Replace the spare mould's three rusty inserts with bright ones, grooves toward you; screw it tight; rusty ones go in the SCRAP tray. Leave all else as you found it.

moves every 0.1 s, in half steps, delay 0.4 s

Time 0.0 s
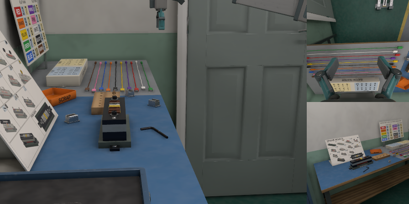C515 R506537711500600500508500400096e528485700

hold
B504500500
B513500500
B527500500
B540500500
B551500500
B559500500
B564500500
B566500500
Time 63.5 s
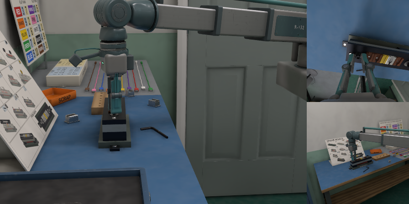C515 R474567497500600500467500594019e495512511

R500500500500654500500
R500500500500660500500
R500500500500662500500
R500500500500662500500
R500500500500660500500
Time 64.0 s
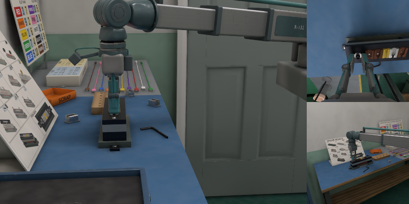C515 R474567497500600500517500599019e495512511

R500500500500660500500
R500500500500662500500
R500500500500662500500
R500500500500662500500
R500500500500662500500
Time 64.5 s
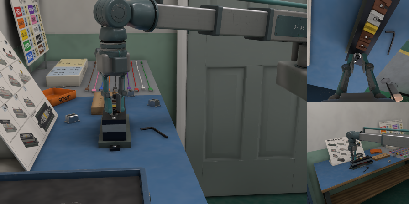C515 R474567497500600500592500539019e495512511

R500500500500662500500
R500500500498662500500
R500500500498662500500
R500500500498662500500
R500500500500662500500
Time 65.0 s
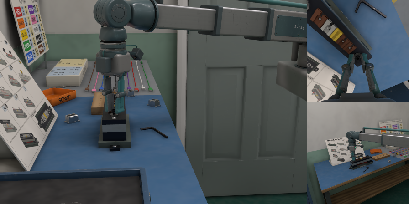C515 R474567497500600500576500434019e495512511

R500500500500660500500
R500500500500660500500
R500500500500660500500
R500500500500662500500
R500500500500662500500
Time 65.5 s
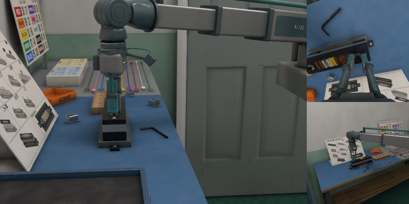C515 R474567497500600500474500403019e495512511

R500500500500654500500
R500500500500612500500
R500500500500564500481
hold
hold
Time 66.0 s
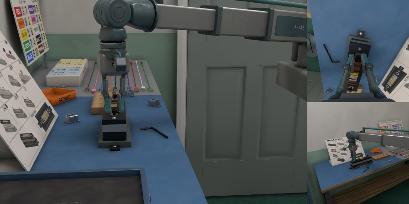C515 R474567497500600500402500481019e495512511

hold
hold
hold
hold
hold
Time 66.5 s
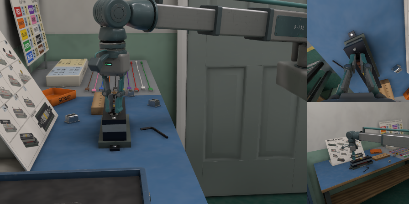C515 R473567498500600500405500530011e494512511

R502500500500450500500
R502500500500402500500
R502500500500360500500
R502500500500346500500
R502500500500340500500
R502500500500338500500
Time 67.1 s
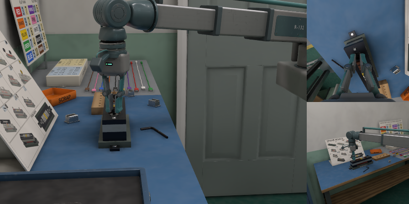C515 R473567498500600500402500519010e495512511

R502500500500338498500
R502500500500338498500
R502500500500338500500
R502500500500338500500
R502498500500338500500
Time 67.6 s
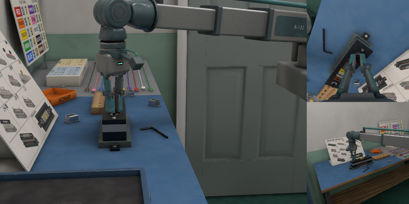C515 R473567498499600500444500417010e495512511

R502498500502338500500
R502498500502338500500
R502496500502338500500
R502496500500338500500
R502496500500338500500
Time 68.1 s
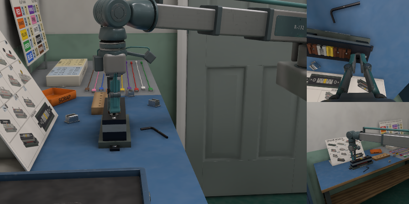C515 R473567497500600499539500408010e495512511

R502496500500338500500
R502496500500340500500
R502496500500340500500
R502496500500340500500
R502496500500340500500
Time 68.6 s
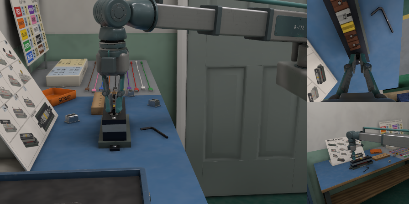C515 R473567497500600500600500505010e495512511

R502496500500342500500
R500498500500354500500
R500500500500374500500
R500500500500414500500
R500500500
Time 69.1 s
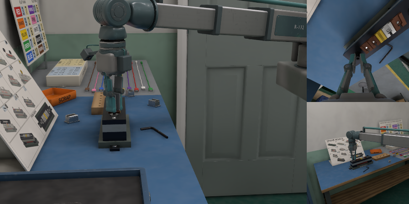C515 R474566497500600500540500591010e495512511

hold
hold
hold
hold
R500500500500500500510
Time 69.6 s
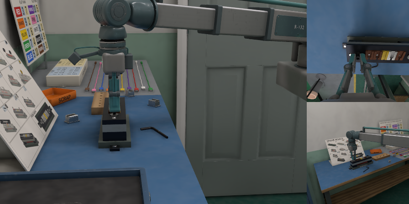C515 R474566498500600500484500599011e495512511

R500500500500500500509
hold
hold
hold
hold
R500490504500510500540
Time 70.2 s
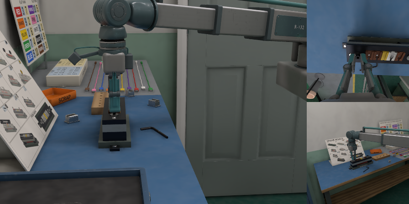C515 R474566497500600500483500599020e495512511

R499472512500530500540
R499468524500558500540
R498478536500586500540
R496494544500606500538
R495506548500618500500
R495510550500622500500
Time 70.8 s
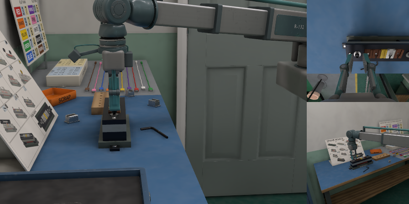C515 R474564498500600500492500600031e495511511

R497512550500622500500
R495512550500622500500
R495514550500622500500
R496522544500610500500
R498540534500586500500
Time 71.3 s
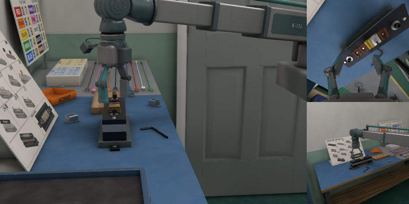C515 R473564508500600500568500573075e494509521

R499548522500556500500
R499544510
R500530504502512500460
R500516502500502500460
R500506500500500500460
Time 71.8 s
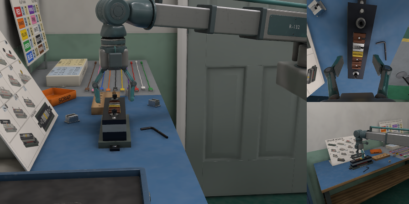C515 R472569516500600499599500513075e494514528

R500502500500500500460
R500500500500500500460
R502500500500500500490
R502500500500500500490
R502500500500500500490
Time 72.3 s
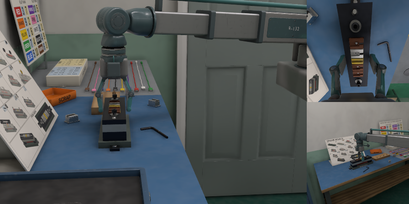C515 R472573517499600500600501508058e494518529

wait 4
R502496500
R502490500
R502484500
R502480500
hold
hold
hold
R502496500
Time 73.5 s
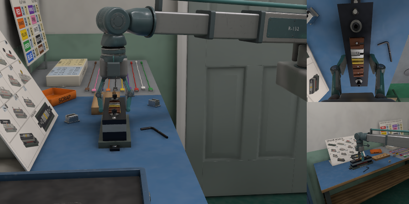C515 R472573517499600500600501508057e495517529

R502502500
R502506500
R502508500
R502506500
hold
hold
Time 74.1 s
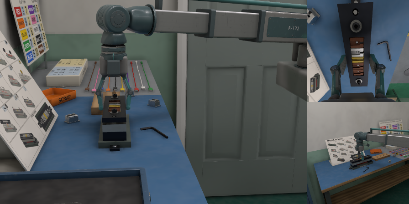C515 R472572517499600500600501508057e495517529

R502500500500500500518
hold
hold
hold
R498502500
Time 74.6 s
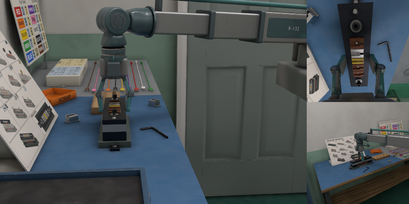C515 R472573517499600500600501508058e494518529

hold
R500496500500502500500
R500472502500508500500
R500448504500522498460
R499444510500558500460
R499456516500594500460
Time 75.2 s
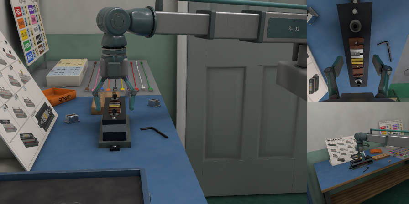C515 R472573517499600500600501508076e495518529

R499476520500622500500
R497486522500632500460
R497492522500638500464
R497494524500638500500
R499496522500638500500
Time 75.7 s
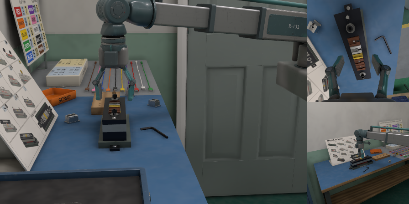C515 R472565518500600500598500483068e494511530

R499496522500638500500
R499496522500638500500
R499494522500640500500
R499494524498640500500
R499496524498640500500
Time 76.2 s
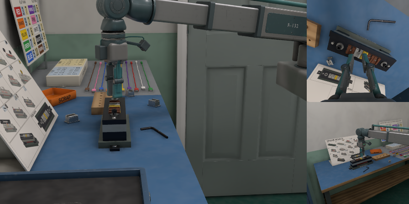C515 R472563523499600500536500407020e494509534

R497496524498638500500
R497496522500638500500
R497496522500638500500
R499496522500638500500
R499496522500638500500
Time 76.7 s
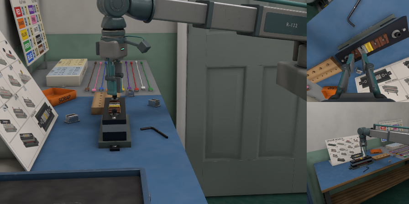C515 R471562528500600500444500417020e494508539

R499494522500638500500
R499496522500640500500
R499500522500636500500
R499516520500622500500
R499530516500600500500
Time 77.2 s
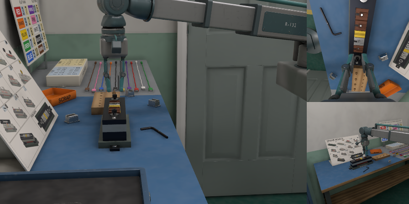C515 R471561532500600500400500498020e494508542

R497536510500566500500
R500530504
R500518502
R500508500500502500480
hold
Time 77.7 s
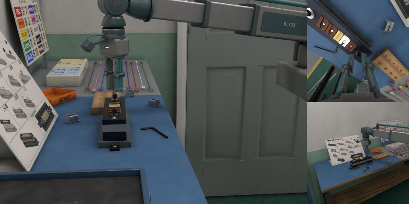C515 R471563536500600500428500570020e494509545

R500502500500500500500
R500500500
hold
hold
hold
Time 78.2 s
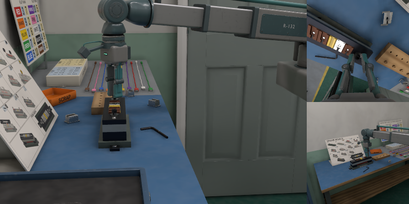C515 R471567536500600500440500580015e494513546

hold
R500498500
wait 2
R500498500500494500500
R500498500500458500500
R500498500500418500500
R500498500500386500500
R500498500500372500500
